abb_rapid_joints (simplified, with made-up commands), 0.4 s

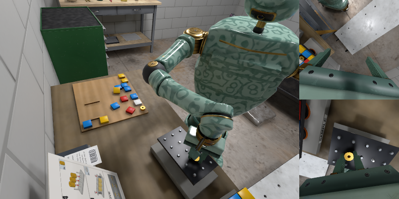R joints 91 19 -78 83 121 -120 -74, 547 -76 117, 0 1 -100, -5 -100 -1, 25. L joints 104 58 -71 94 -145 145 159, 506 356 257, 0 0 -100, 0 100 0, 110. Torso joints 262. Base. Camera 882 -148 625, -70 -25 -67, -40 91 7
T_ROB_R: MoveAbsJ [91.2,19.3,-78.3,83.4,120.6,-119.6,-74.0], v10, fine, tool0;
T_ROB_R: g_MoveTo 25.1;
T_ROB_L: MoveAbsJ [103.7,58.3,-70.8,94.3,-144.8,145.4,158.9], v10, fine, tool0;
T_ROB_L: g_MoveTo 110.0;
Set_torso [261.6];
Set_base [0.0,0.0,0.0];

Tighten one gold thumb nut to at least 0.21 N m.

T_ROB_R: MoveAbsJ [97.3,19.8,-87.2,83.1,122.5,-110.8,-27.9], v100, fine, tool0;
T_ROB_R: g_MoveTo 0.0;
